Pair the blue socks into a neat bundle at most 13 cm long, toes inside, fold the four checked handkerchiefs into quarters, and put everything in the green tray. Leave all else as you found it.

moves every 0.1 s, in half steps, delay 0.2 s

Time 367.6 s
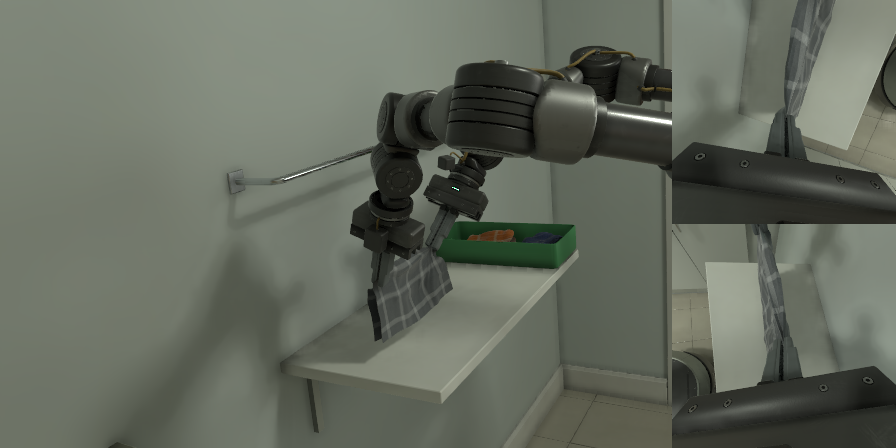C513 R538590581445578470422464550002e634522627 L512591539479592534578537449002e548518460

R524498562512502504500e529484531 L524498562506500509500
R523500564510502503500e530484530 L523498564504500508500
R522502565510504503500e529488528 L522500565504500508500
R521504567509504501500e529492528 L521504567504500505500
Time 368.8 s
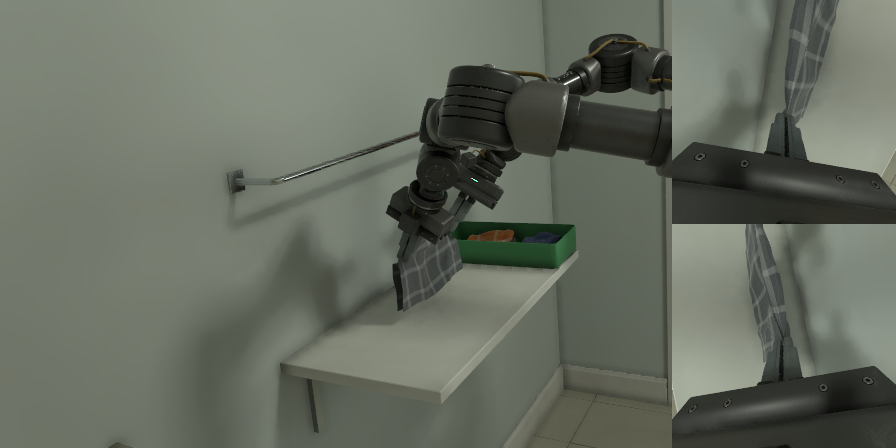C513 R550594618438578490428449547002e649519644 L524595576467585542572551453002e550521489

R504518505 L504518505
R503516500502500501500 L503516500
R506518495503500502500 L505518494502500501500
R510522493503500502500 L511520491502500504500
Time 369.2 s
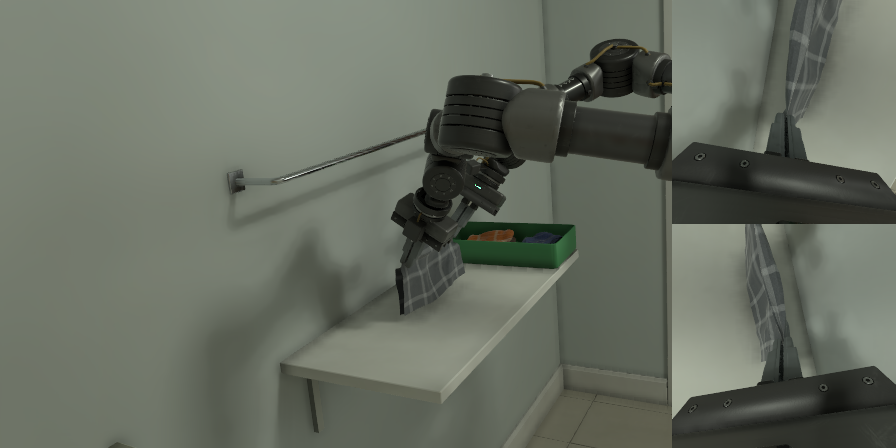C513 R551598621437577492429447546002e650522646 L525598579465583543571553454002e550523490

R518522489504500505500 L518522486504500505500
R526518484505500506500e512506511 L526520482504500508500
R531516481504500508500e510504510 L530518480504500508500
R533518479505500506500 L531518478502500507500
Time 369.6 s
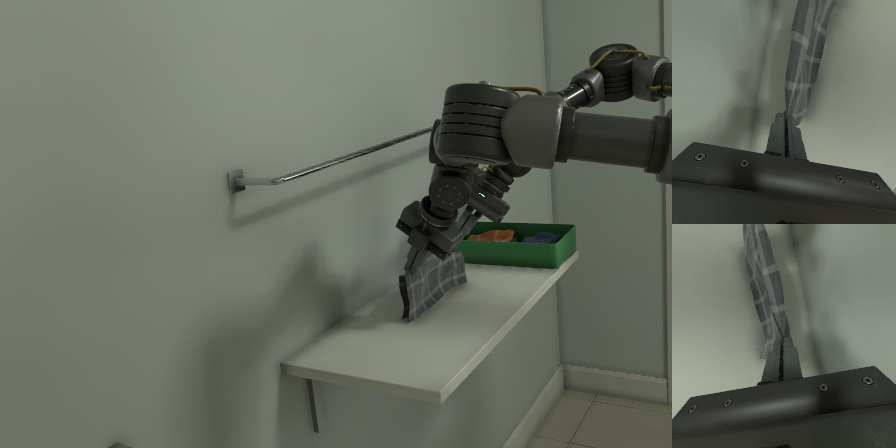C513 R553602619436576493430445545002e651524647 L527602578464582544570555455002e549525489

R530520480504500505500 L528522478504500505500
R527522483504500505500 L527524480504500505500e496512492
R527524483504502505500 L526526482504500505500e498508493
R527524483505502506500 L526524482504500508500e497514498
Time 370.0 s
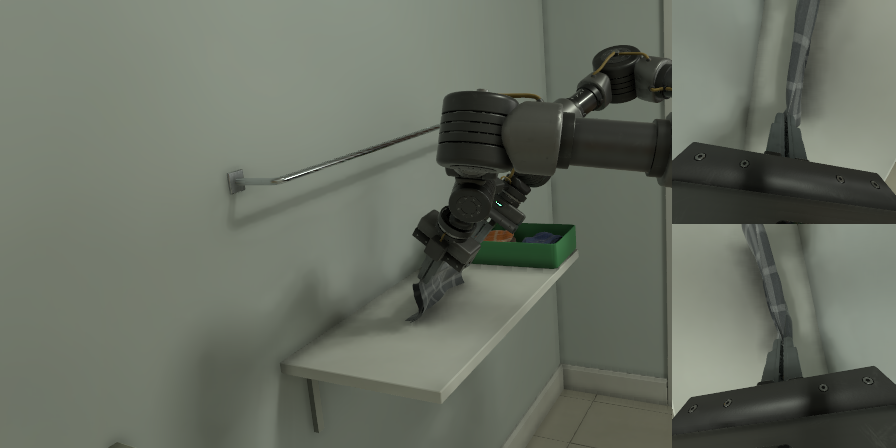C513 R560606615432573495433440543002e654526650 L533606573459578547567561457002e547528485

R527522483504500508500 L527524480504500508500e497516498
R527524483504500508500 L527524480504498505500e497518498
R526524484504500505500 L526526482504500505500e497518498
R525524483504500505500 L526526482502500507500e497522500
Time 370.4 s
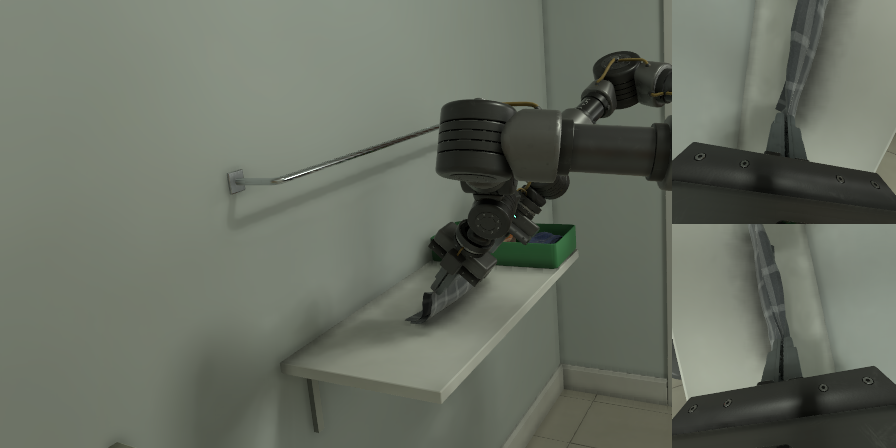C513 R565611611428570497436435541002e655531651 L539611570456575549564565459002e547531484

R526524482504500505500 L524526480502500507500e498520503
R527524483505500506500 L527526480504500505500
R527522483505500506500 L527524480504500505500
R527524483504500505500 L526524482502500507500
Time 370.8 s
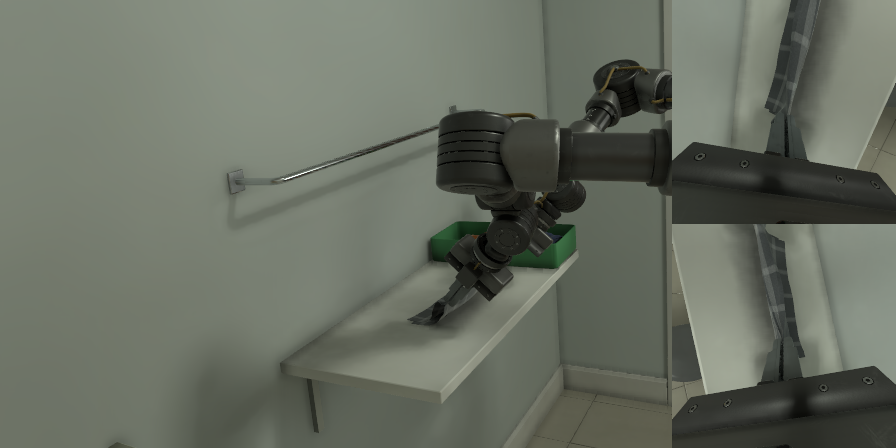C513 R570616608426567499438432539002e656535653 L544616567453572551561568460002e546535484

R523520485504502505500 L523522482502500507500
R521518488504502505500 L521518485504500505500
R515512489 L515514489502498504500
R510508493500500503500 L510510490
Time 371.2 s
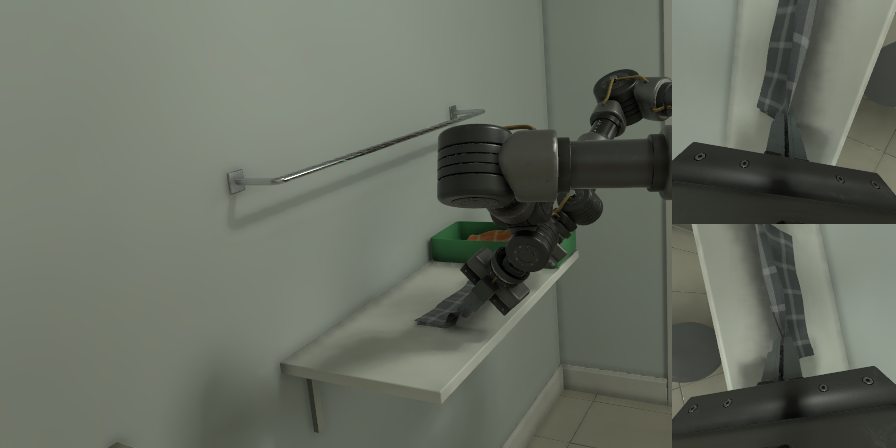C513 R575620605423564501441428538002e656541653 L549620564450568553558572462002e546540485

hold
R503502500
hold
L501502498
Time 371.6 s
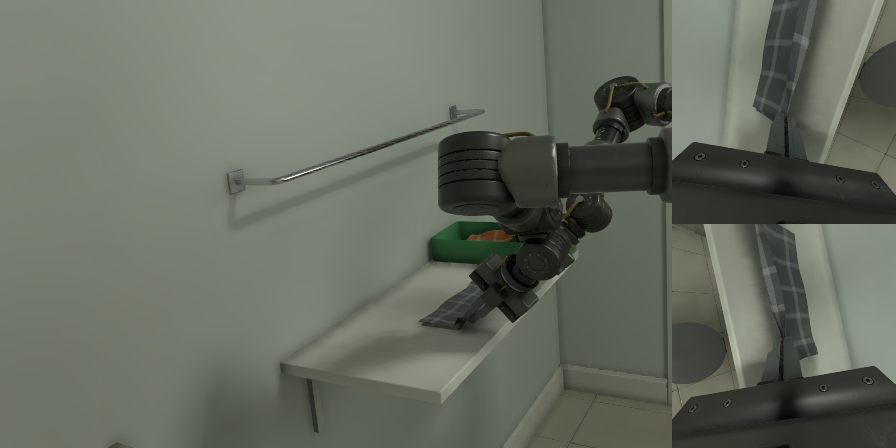C513 R577622604422562501442427537002e657543654 L551622562449567553558573463002e546541486

hold
L501500498
R502498497e491490496 L503498500
R502498494e492492494 L506498499
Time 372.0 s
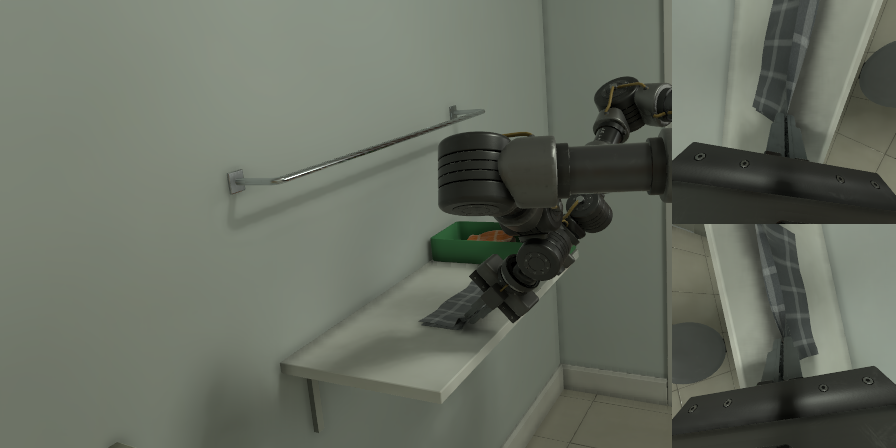C513 R577622604422562501442427537002e657543654 L551622562449567553558573463002e546541486

R503498492 L508500499
R503500492500500500511 L507502498500500500512
hold
hold
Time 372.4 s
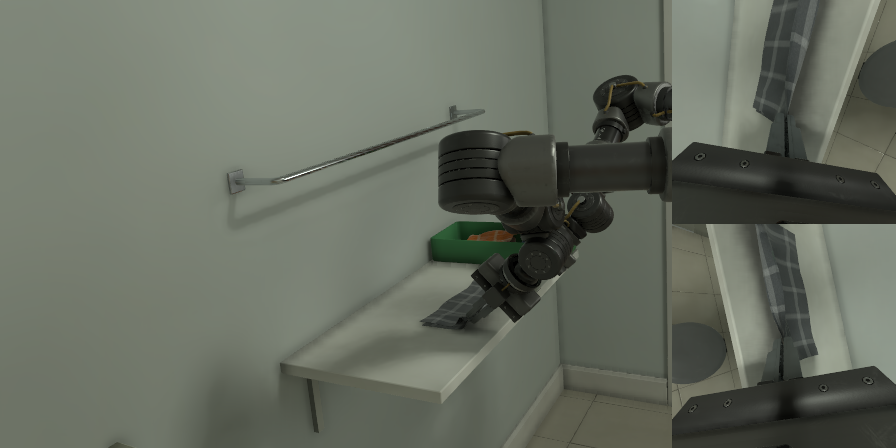C513 R578622603422563502442427537002e656542653 L552622562449568553558573463002e546541487

hold
R501500498 L503500500
R505500496 L507500498
R509498494 L511498495
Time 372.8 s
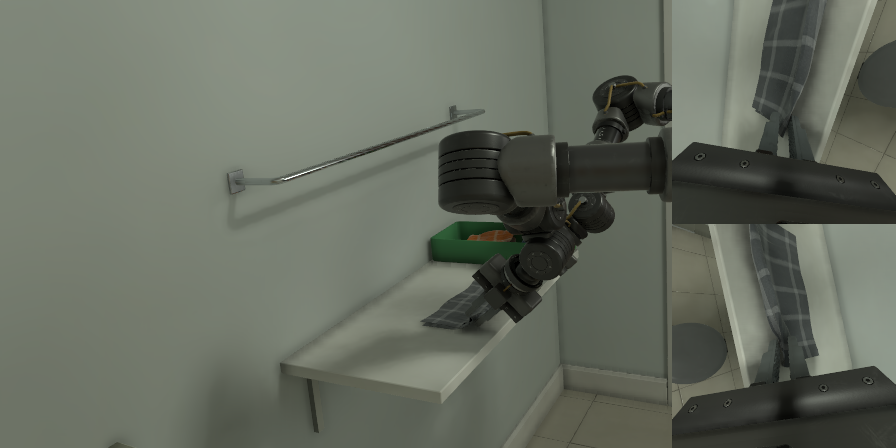C513 R578622602422562501442427537013e656542653 L552622562449568553558573463014e546541488

R513496492 L513496492
R517492490 L515492489
R519488487 L519490487
R518482489 L518484489
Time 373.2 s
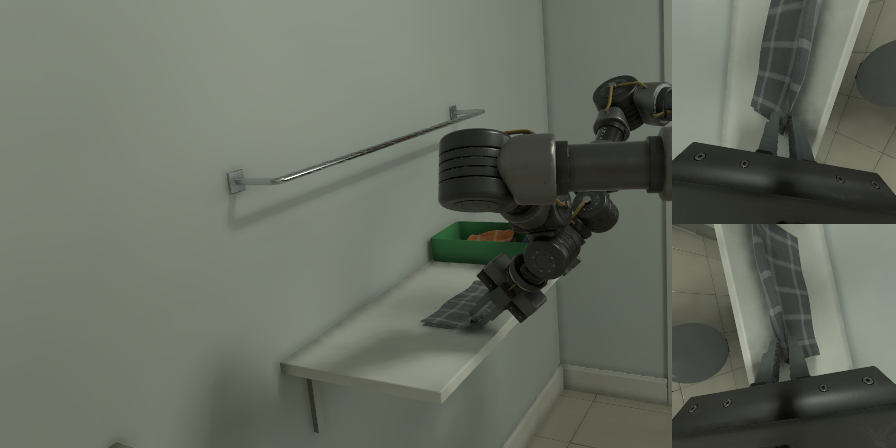C513 R580621601422562501442427537013e656542653 L555621560449567553558573463014e547540489

R515476489 L517478490
R510478493500502497503 L509476491
R502482497496506495500 L501484491500502497500
R494484498494510491508 L493490490499502494504
